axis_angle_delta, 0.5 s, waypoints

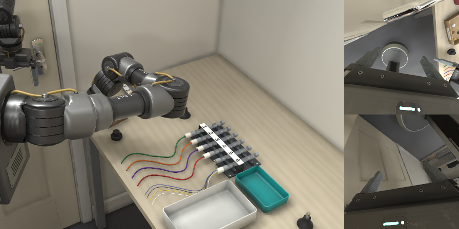R 432 -200 118, -21 62 -75, -98 -13 17, 110. L 531 -7 218, 0 0 -100, 0 -100 0, 110. Camera -771 -594 1156, 78 4 -62, 7 -100 3

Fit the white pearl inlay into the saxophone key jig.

right position: 5.6 -0.3 -0.8; rotation: -0.65 -0.47 0.60 32.9
left position: 0.0 0.0 0.0
